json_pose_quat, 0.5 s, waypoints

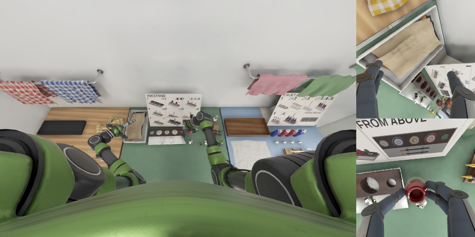R 447 -92 67, 0 -1 -100, 0 -100 1, 39, tips 0 -28 145, 12 28 147, -12 28 147. L 435 369 127, 47 -32 -83, 64 -53 56, 126, tips 0 75 145, 12 -74 147, -12 -74 147. Base. Head 0 63. Camera 96 1 959, 46 0 -89, 0 -100 0
{"right": {"position": [0.447, -0.092, 0.067], "rotation": [0.004, 1.000, -0.001, -0.001], "gripper": 0.039, "thumb": [0.000, -0.028, 0.145], "index": [0.012, 0.028, 0.147], "middle": [-0.012, 0.028, 0.147]}, "left": {"position": [0.435, 0.369, 0.127], "rotation": [0.254, 0.862, 0.414, 0.148], "gripper": 0.126, "thumb": [0.000, 0.075, 0.145], "index": [0.012, -0.074, 0.147], "middle": [-0.012, -0.074, 0.147]}, "base": [0.000, 0.000, 0.000], "head": [0.002, 1.093]}

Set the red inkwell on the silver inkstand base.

{"right": {"position": [0.452, -0.010, 0.070], "rotation": [0.003, 1.000, -0.001, -0.001], "gripper": 0.024, "thumb": [0.000, -0.022, 0.144], "index": [0.012, 0.022, 0.146], "middle": [-0.012, 0.022, 0.146]}, "left": {"index": [0.012, -0.073, 0.146]}}
